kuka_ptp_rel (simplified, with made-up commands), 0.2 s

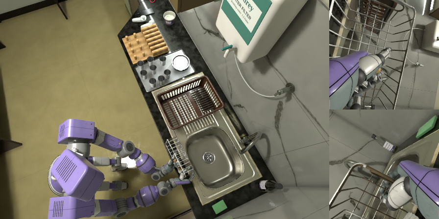R joints 50 10 -25 67 -30 3 146, 685 -42 924, 53 85 6, 85 -52 -9, 0, tips 14 44 120, 21 60 124, 4 51 124, -13 63 120. L joints 69 -10 -82 30 104 84 84, 627 -14 976, 60 -25 76, -60 -77 22, 0, tips 67 -94 79, 22 -38 60, 5 -38 53, -12 -36 50. Torso joints 447. Base. Camera 537 -127 2293, 1 35 -94, 100 -9 -2

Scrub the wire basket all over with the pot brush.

R: PTP_REL {A1 -0.04, A2 -0.10, A3 0.07, A4 -0.09, A5 -0.06, A6 0.06, A7 -0.08}
L: PTP_REL {A1 1.03, A2 -1.76, A3 0.14, A4 -4.78, A5 0.11, A6 -1.36, A7 2.66}
